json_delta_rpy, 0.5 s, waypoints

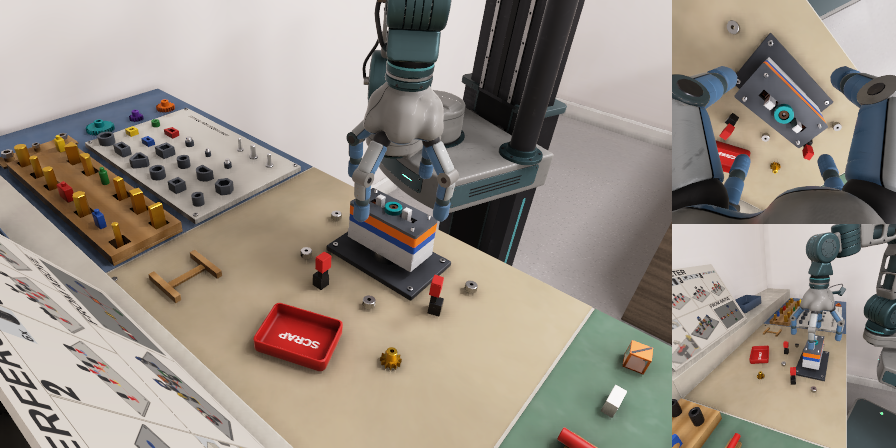R 366 322 134, 0 0 -100, -36 93 0, 134, tips 0 -77 157, 77 0 158, 0 77 158, -77 0 158. Base. Camera 740 841 537, -38 -71 -60, -89 45 3

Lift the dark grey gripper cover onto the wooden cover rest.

{"arm": {"position": {"x": -0.4, "y": 0.1, "z": -36.4}, "rotation": {"roll": 0.0, "pitch": 0.0, "yaw": 0.1}, "thumb": {"thumb_x": 0.0, "thumb_y": -0.3, "thumb_z": 0.5}, "index": {"index_x": 0.4, "index_y": 0.0, "index_z": -0.1}, "middle": {"middle_x": 0.0, "middle_y": 0.4, "middle_z": -0.1}, "ring": {"ring_x": -0.4, "ring_y": 0.0, "ring_z": -0.1}}, "base": {"forward": 0.2, "left": 0.0, "turn_left": 0.0}}
